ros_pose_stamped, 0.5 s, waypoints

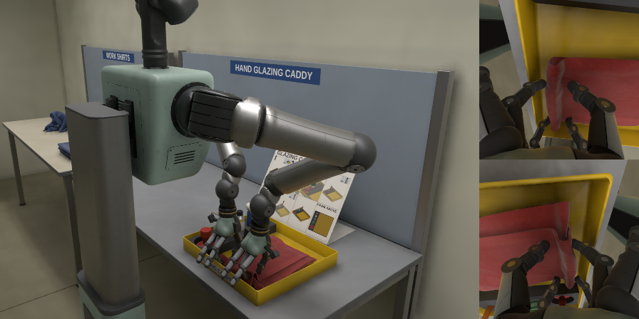R 292 -127 53, -4 11 -99, -100 0 4, 31, tips 0 -25 145, 23 102 129, 0 24 147, -23 102 130. L 283 -11 54, -6 -11 -99, 100 0 -6, 34, tips 0 23 145, 23 -102 129, 0 -29 146, -23 -102 129. Base. Camera -443 -958 772, 60 74 -30, 78 -63 1
right_pose: {position: {x: 0.2919, y: -0.1270, z: 0.0532}, orientation: {x: -0.707, y: 0.705, z: 0.052, w: 0.023}}
right_gripper: {position: 0.0313}
right_thumb: {thumb_x: 0.0000, thumb_y: -0.0246, thumb_z: 0.1448}
right_index: {index_x: 0.0230, index_y: 0.1023, index_z: 0.1291}
right_middle: {middle_x: 0.0000, middle_y: 0.0244, middle_z: 0.1467}
right_ring: {ring_x: -0.0230, ring_y: 0.1019, ring_z: 0.1296}
left_pose: {position: {x: 0.2831, y: -0.0112, z: 0.0544}, orientation: {x: 0.705, y: 0.707, z: -0.059, w: 0.017}}
left_gripper: {position: 0.0338}
left_thumb: {thumb_x: 0.0000, thumb_y: 0.0228, thumb_z: 0.1450}
left_index: {index_x: 0.0230, index_y: -0.1019, index_z: 0.1294}
left_middle: {middle_x: 0.0000, middle_y: -0.0286, middle_z: 0.1458}
left_ring: {ring_x: -0.0230, ring_y: -0.1022, ring_z: 0.1290}
base: {forward: 0.0000, left: 0.0000, turn_left: 0.000}

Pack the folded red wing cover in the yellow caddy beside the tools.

right_pose: {position: {x: 0.3111, y: -0.1378, z: 0.1251}, orientation: {x: -0.708, y: 0.704, z: 0.017, w: 0.053}}
right_gripper: {position: 0.0397}
right_thumb: {thumb_x: 0.0000, thumb_y: -0.0292, thumb_z: 0.1447}
right_index: {index_x: 0.0230, index_y: 0.1020, index_z: 0.1291}
right_middle: {middle_x: 0.0000, middle_y: 0.0278, middle_z: 0.1468}
right_ring: {ring_x: -0.0230, ring_y: 0.1023, ring_z: 0.1293}
left_pose: {position: {x: 0.3023, y: 0.0032, z: 0.1247}, orientation: {x: 0.707, y: 0.705, z: -0.022, w: 0.052}}
left_gripper: {position: 0.0411}
left_thumb: {thumb_x: 0.0000, thumb_y: 0.0301, thumb_z: 0.1450}
left_index: {index_x: 0.0230, index_y: -0.1023, index_z: 0.1291}
left_middle: {middle_x: 0.0000, middle_y: -0.0288, middle_z: 0.1469}
left_ring: {ring_x: -0.0230, ring_y: -0.1023, ring_z: 0.1288}
base: {forward: -0.0001, left: -0.0001, turn_left: 0.000}
